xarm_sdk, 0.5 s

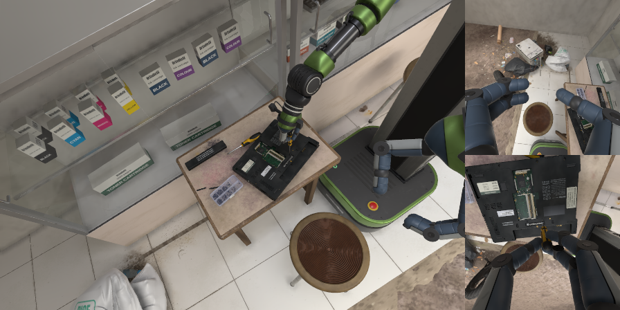R 437 -172 811, -3 -2 -100, -95 -30 3, 0, tips 0 -7 144, 12 13 146, -12 5 146. L 557 202 1235, 76 0 -64, 1 -100 1, 38, tips 0 28 129, 12 -27 130, -12 -27 130. Camera 734 207 1608, -10 -48 -87, -84 51 -18
right.set_servo_cartesian([436.7, -172.2, 811.1, 178.4, -0.5, -72.8])
right.set_gripper_position(0)
right.move_thumb(0.0, -7.0, 144.1)
right.move_index(11.5, 13.4, 145.8)
right.move_middle(-11.5, 5.4, 145.9)
left.set_servo_cartesian([557.5, 201.7, 1234.5, 179.5, -49.9, 0.7])
left.set_gripper_position(253)
left.move_thumb(0.0, 28.0, 129.5)
left.move_index(11.5, -26.6, 130.2)
left.move_middle(-11.5, -26.6, 130.2)

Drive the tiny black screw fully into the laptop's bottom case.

right.set_servo_cartesian([438.2, -171.5, 817.4, 177.5, -0.4, -66.8])
right.move_thumb(0.0, 1.0, 141.1)
right.move_index(11.5, -0.1, 140.3)
right.move_middle(-11.5, 3.3, 144.9)
left.set_servo_cartesian([557.6, 201.7, 1234.4, 179.6, -49.9, 0.7])
left.set_gripper_position(251)
left.move_thumb(0.0, 28.2, 129.6)
left.move_index(11.5, -26.7, 130.1)
left.move_middle(-11.5, -27.1, 130.0)
